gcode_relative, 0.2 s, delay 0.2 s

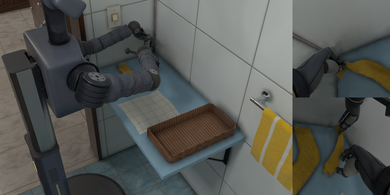R 577 212 67, 1 1 -100, 79 61 2, 29, tips 15 25 125, 21 69 126, 4 69 125, -13 69 122, -28 72 109. L 678 366 83, 0 0 -100, -98 -22 0, 0, tips 15 -39 126, 22 -51 126, 4 -49 127, -12 -47 122, -28 -49 109. Base. Camera -235 -1061 1152, 40 65 -65, 85 -53 0

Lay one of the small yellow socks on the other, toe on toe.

T1 G91 G1 X0.4 Y2.6 Z-12.0 A0.6 B-0.3 C0.0 S28.8
